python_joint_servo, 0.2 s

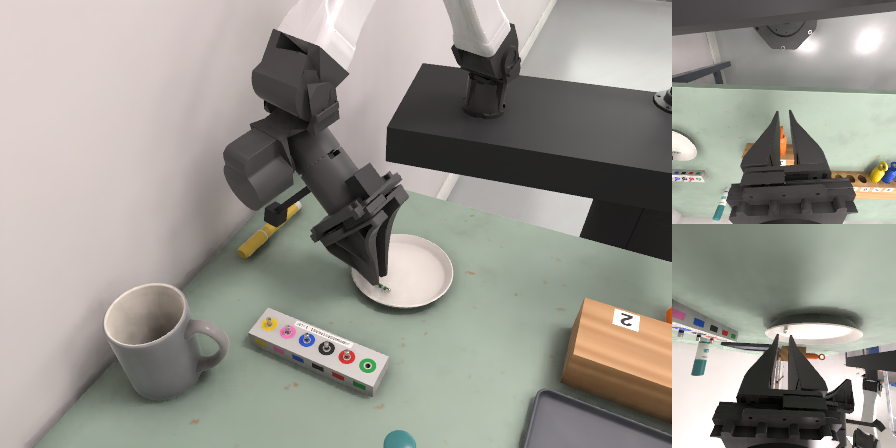R joints -24 36 98 53 43 -100, 438 -368 26, 22 70 -68, -95 30 0, 14. L joints 51 31 80 68 90 52, 272 -19 110, 0 -1 -100, -1 100 -1, 14. Camera 862 -247 489, -70 -28 -66, -35 94 -3
right.servo_j([-0.425, 0.624, 1.714, 0.930, 0.757, -1.741])
right.gripper.move(0.014)
left.servo_j([0.892, 0.539, 1.398, 1.193, 1.567, 0.904])
left.gripper.move(0.014)

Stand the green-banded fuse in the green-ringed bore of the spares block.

right.servo_j([-0.425, 0.637, 1.727, 0.904, 0.754, -1.741])
